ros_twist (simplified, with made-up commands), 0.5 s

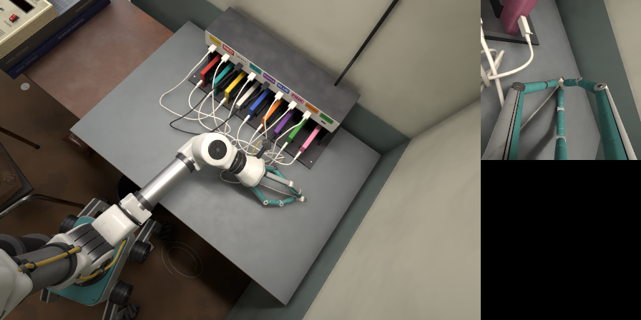R 411 -619 19, 2 -86 -51, -86 -27 43, 13, tips 0 -13 200, 11 6 199, -12 6 199. Base. Camera 180 -464 841, 32 3 -95, 33 -94 8

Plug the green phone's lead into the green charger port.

twist: {linear: {x: 0.002, y: -0.003, z: -0.006}, angular: {x: 0.39, y: 0.00, z: 0.00}}
gripper: {position: 0.014}
thumb: {thumb_x: 0.000, thumb_y: 0.000, thumb_z: 0.000}
index: {index_x: 0.000, index_y: 0.000, index_z: 0.000}
middle: {middle_x: 0.000, middle_y: 0.000, middle_z: 0.000}
cmd_vel: {linear: {x: 0.000, y: 0.000}, angular: {z: 0.000}}
